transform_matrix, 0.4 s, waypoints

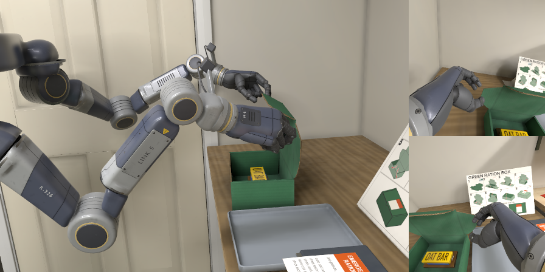R 638 -91 1015, 36 64 -68, 92 -36 15, 25, tips 15 27 125, 24 67 125, 6 67 125, -10 40 66, -22 39 60. L 683 276 1038, 33 -74 -59, -94 -28 -18, 25, tips 15 -27 124, 24 -67 125, 6 -67 126, -10 -40 66, -21 -39 59. Base. Camera 472 -860 1247, 3 96 -27, 100 -5 -6
right matrix: 0.144 0.922 0.359 0.638 0.681 -0.356 0.640 -0.091 0.718 0.153 -0.679 1.015; gripper: 0.025; thumb: 0.015 0.027 0.125; index: 0.024 0.067 0.125; middle: 0.006 0.067 0.125; ring: -0.010 0.040 0.066; little: -0.022 0.039 0.060
left matrix: 0.027 -0.944 0.330 0.683 -0.616 -0.276 -0.738 0.276 0.787 -0.184 -0.589 1.038; gripper: 0.025; thumb: 0.015 -0.027 0.124; index: 0.024 -0.067 0.125; middle: 0.006 -0.067 0.126; ring: -0.010 -0.040 0.066; little: -0.021 -0.039 0.059
base: 0.000 0.000 0.000

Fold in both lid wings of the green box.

right matrix: 0.140 0.910 0.391 0.695 0.600 -0.392 0.697 -0.100 0.788 0.137 -0.601 1.016; gripper: 0.026; thumb: 0.015 0.027 0.124; ring: -0.010 0.040 0.065; little: -0.021 0.039 0.059
left matrix: 0.076 -0.947 0.313 0.717 -0.608 -0.292 -0.738 0.265 0.790 -0.134 -0.598 1.018; index: 0.024 -0.068 0.125; middle: 0.006 -0.068 0.125; little: -0.021 -0.039 0.060
